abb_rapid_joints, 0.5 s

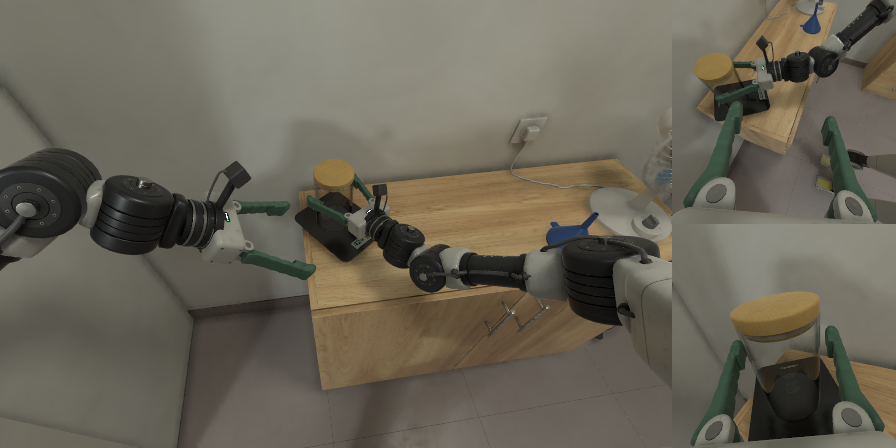R joints 68 24 -98 66 37 -8 -113, 749 -90 132, 86 49 -10, 50 -87 0, 124. L joints 69 33 -52 117 -64 -20 -111, 502 14 271, 25 -71 -65, -97 -24 -10, 124. Torso joints 531. Camera 153 -11 730, 63 -9 -77, -15 -99 0
T_ROB_R: MoveAbsJ [68.0,24.0,-98.0,65.6,36.7,-8.0,-112.7], vmax, fine, tool0;
T_ROB_R: g_MoveTo 124.0;
T_ROB_L: MoveAbsJ [68.8,33.4,-51.6,117.3,-64.2,-20.1,-111.1], vmax, fine, tool0;
T_ROB_L: g_MoveTo 124.0;
Set_torso [530.8];

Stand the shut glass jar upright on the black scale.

T_ROB_R: MoveAbsJ [69.4,31.4,-98.8,79.3,35.4,-14.0,-115.7], vmax, fine, tool0;
T_ROB_L: MoveAbsJ [68.8,33.4,-51.6,117.4,-64.2,-20.2,-111.0], vmax, fine, tool0;
